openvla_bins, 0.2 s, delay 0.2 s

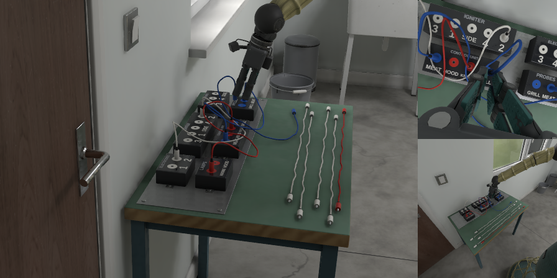R 100 -142 1962, -31 85 42, 22 -37 90, 12. Camera 802, 2 -92 -40

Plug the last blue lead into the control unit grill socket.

127 137 132 128 128 128 0
